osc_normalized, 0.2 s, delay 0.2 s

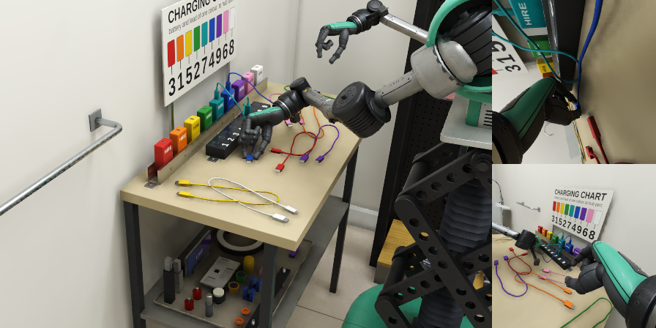R 459 -303 163, 6 62 -78, 79 45 42, 14, tips 15 27 124, 15 67 126, 6 44 74, -10 40 66, -22 39 60. L 516 102 11, -17 78 -60, -97 -22 -2, 3, tips 14 -35 125, 15 -62 127, 6 -44 74, -10 -40 66, -22 -39 59. Base. Camera 1 1328 744, 34 -80 -50, -91 -42 4

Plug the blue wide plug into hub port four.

[0.000, 0.000, 0.000, 0.000, 0.000, 0.000, 0.71, 0.000, 0.000, 0.000, 0.000, 0.000, 0.000, 0.000, 0.000, 0.000, 0.000, 0.000, 0.000, 0.000, 0.000, 0.000, 0.001, 0.002, 0.029, 0.000, 0.000, 0.000, 1.00, 0.000, 0.000, 0.000, 0.004, 0.008, -0.002, 0.000, 0.000, -0.015, 0.000, 0.000, -0.015, 0.004, -0.007, -0.009, 0.000, 0.000, 0.000]
